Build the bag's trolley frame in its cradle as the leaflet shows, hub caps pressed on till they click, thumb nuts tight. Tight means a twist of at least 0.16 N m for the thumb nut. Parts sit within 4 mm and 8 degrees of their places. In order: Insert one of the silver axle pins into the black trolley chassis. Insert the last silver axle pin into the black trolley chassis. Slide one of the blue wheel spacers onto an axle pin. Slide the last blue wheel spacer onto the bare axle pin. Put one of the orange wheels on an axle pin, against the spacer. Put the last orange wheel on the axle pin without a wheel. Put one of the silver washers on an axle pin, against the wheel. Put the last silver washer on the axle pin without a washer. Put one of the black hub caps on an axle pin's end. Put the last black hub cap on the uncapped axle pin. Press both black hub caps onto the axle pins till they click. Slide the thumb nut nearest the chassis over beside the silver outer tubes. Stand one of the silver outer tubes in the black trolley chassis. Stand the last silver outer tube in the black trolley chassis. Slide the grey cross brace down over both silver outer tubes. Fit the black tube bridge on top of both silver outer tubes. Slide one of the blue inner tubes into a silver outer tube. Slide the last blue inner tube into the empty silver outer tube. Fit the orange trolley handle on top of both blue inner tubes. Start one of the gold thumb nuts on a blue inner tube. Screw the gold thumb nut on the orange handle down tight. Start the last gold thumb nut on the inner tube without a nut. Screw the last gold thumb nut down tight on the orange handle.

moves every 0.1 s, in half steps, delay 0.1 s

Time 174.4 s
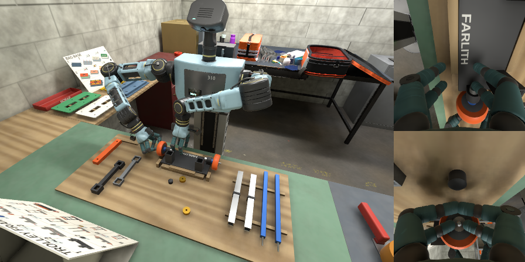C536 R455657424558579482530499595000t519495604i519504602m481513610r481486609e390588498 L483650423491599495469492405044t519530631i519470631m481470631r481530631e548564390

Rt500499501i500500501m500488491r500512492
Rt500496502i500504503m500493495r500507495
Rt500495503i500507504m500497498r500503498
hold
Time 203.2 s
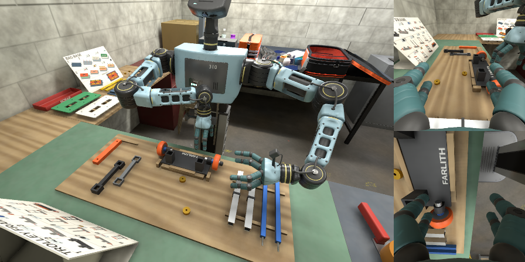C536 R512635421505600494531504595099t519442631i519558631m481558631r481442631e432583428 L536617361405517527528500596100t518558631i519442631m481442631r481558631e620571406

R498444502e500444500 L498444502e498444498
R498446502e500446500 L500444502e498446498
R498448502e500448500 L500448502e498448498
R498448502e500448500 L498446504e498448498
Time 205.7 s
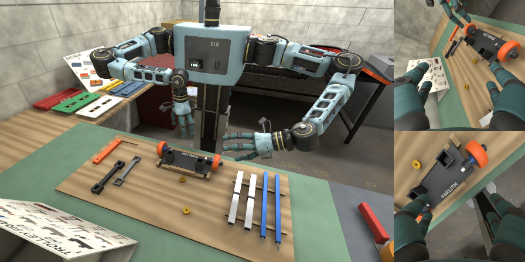C536 R485622423503600497447504585099t519442631i519558631m481558631r481442631e409558443 L533608374415547524553578533100t518558631i519442631m481442631r481558631e625549413

R434550507502422504500 L490516526426548495500
R442552507500434504500 L492512524436542495500
R454554507500442502500e492446498 L494512522444540495500
R460570507500456502500e516416466 L494514522440546495500e500490496
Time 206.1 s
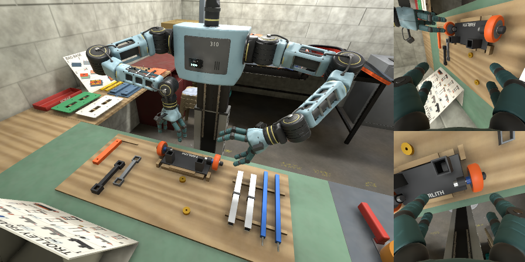C536 R473631424501600499414501551099t519442631i519558631m481558631r481442631e403557450 L532611378423560522557580480100t518558631i519442631m481442631r481558631e626549414

R462584505500470502500e533416448 L492516524434556493500
R470584502502484502500e535462459 L492516526430564493500
R482568502e526496472 L490518528430568491500
R492540502e514510486 L488516530432570491500
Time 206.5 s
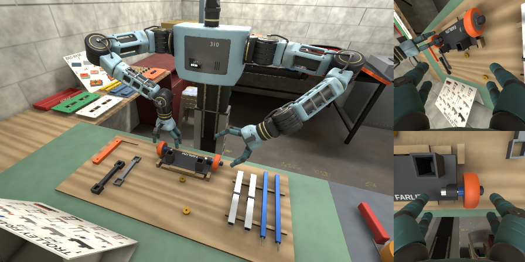C536 R467644425500600500405500531099t519442631i519558631m481558631r481442631e407546444 L531614382432570520546562436100t518558631i519442631m481442631r481558631e626548413

R498518504 L488516532434574489500
L490518530438576489500
L490518530440578487500
L490518528444580487500
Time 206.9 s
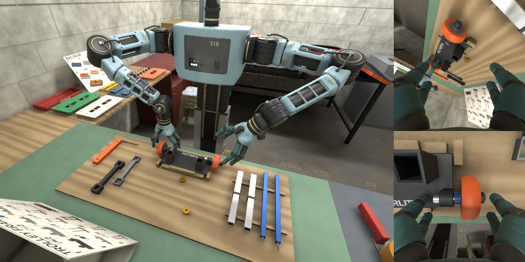C536 R466649425500600500405500530099t519442631i519558631m481558631r481442631e408547442 L529618387444581516512528405100t518558631i519442631m481442631r481558631e624547411

L490518530448582485500
L490518530450586485500
L490520530454586485500
L490520532458588483500
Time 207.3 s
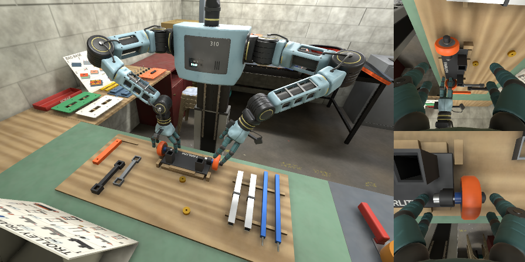C536 R466649425500600500405500530099t519442631i519558631m481558631r481442631e408547442 L528621391458590512466497406100t518558631i519442631m481442631r481558631e620547407

L490522532462588483500e451494457
L488524532464592481500e447494455
L488526530468592480500e437492453
L488528532472594478500e433494453
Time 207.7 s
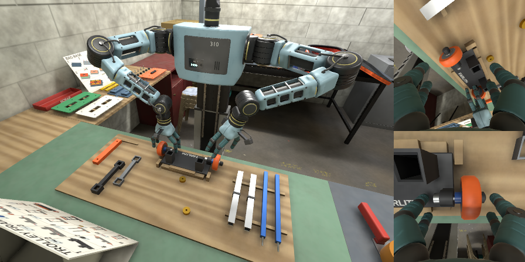C536 R466649425500600500405500531099t519442631i519558631m481558631r481442631e408548442 L527625396473596508422483439100t518558631i519442631m481442631r481558631e613546400

L490530532476594478500e427494455
L490536534480594478500e419498457
L490544534484592478500
L490564534488576480500
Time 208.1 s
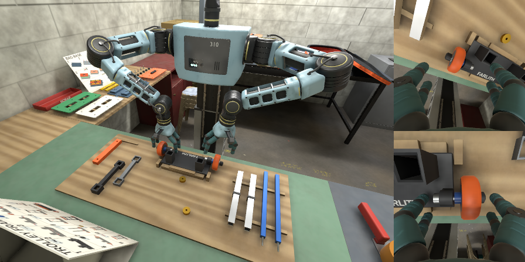C536 R466649425500600500405500531099t519442631i519558631m481558631r481442631e408548442 L525631401489599504401489492100t518558631i519442631m481442631r481558631e601545392

L490582530492554486500
L494584522496530492500
L498574514
L500546506
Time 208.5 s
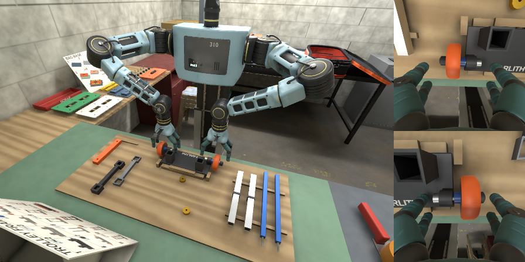C536 R466649425500600500405500531099t519442631i519558631m481558631r481442631e408548442 L524644406500600500404500530100t518558631i519442631m481442631r481558631e588550387

L502522504
hold
L500500502500500500500
L500500502
